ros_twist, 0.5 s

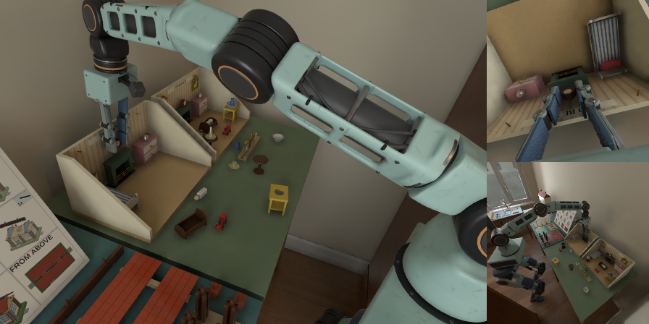R 729 128 131, 8 3 -100, -35 94 0, 29. Base. Camera 103 436 557, 50 -65 -58, -74 -66 10

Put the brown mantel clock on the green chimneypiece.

twist: {linear: {x: 0.000, y: -0.002, z: -0.043}, angular: {x: 0.00, y: -0.02, z: 0.02}}
gripper: {position: 0.024}
cmd_vel: {linear: {x: 0.000, y: 0.000}, angular: {z: 0.000}}
